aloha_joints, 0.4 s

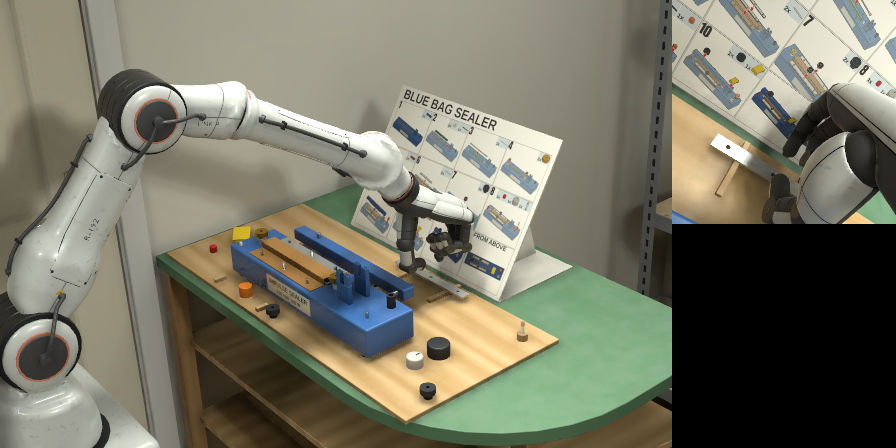R joints 5 30 90 4 26 -21, 781 -29 42, 2 0 -100, 100 1 2, 12, tips 25 43 155, 25 91 156, 9 62 105, -14 57 94, -30 55 84. Torso joints 457. Base. Camera -321 -1293 960, 52 73 -44, 80 -60 -5
[0.092, 0.522, 1.577, 0.066, 0.447, -0.360, 0.09, 0.025, 0.043, 0.155, 0.025, 0.091, 0.156, 0.009, 0.062, 0.105, -0.014, 0.057, 0.094, -0.030, 0.055, 0.084, 0.457, 0.000, 0.000, 0.000]

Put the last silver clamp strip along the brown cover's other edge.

[0.091, 0.538, 1.586, 0.070, 0.417, -0.343, 0.09, 0.025, 0.042, 0.154, 0.025, 0.090, 0.157, 0.009, 0.062, 0.105, -0.014, 0.056, 0.094, -0.030, 0.055, 0.085, 0.457, 0.000, 0.000, 0.000]
